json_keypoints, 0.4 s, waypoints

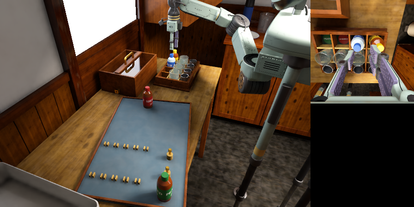R 722 -137 170, -1 -1 -100, 22 -98 0, 36. Base. Camera 120 952 665, 45 -67 -59, -83 -55 -1
{"arm": {"points": [722.7, -136.3, 290.4, 715.5, -110.0, 170.3, 727.8, -164.2, 170.6]}, "base": [0.0, 0.0, 0.000]}

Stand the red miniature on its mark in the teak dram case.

{"arm": {"points": [689.2, 6.7, 285.0, 682.4, 34.0, 165.1, 694.7, -20.3, 164.9]}, "base": [0.1, -0.1, 0.000]}
